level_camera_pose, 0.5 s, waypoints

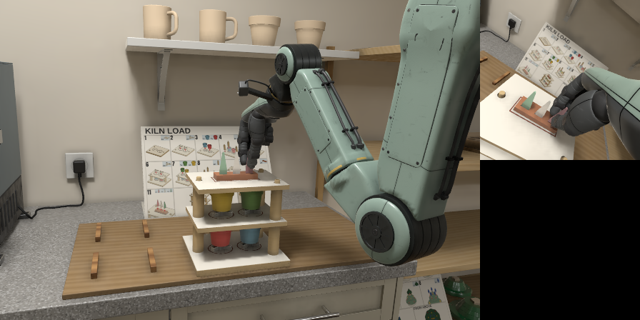R 31 182 886, -10 99 9, -29 -11 95, 0, tips 20 49 149, 31 65 150, 9 64 150, -14 52 68. Base. Camera 426, 1 20 98, 100 -4 0
R508546471490599509471489595000t500500500i500500500m500500500r500500500 B500500500

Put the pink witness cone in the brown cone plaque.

R508548471490599509471489595000t500507498i499496498m499496498
